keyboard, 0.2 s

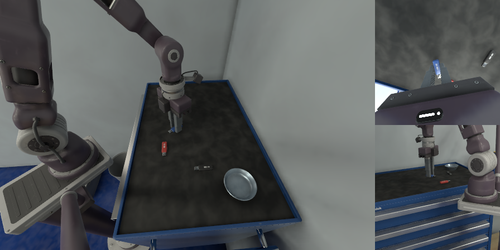R -41 380 343, 0 100 0, 64 0 -77, 17. Camera 426, 0 74 68, 100 0 0

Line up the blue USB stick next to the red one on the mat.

> a13 r4 w10 q11 x16
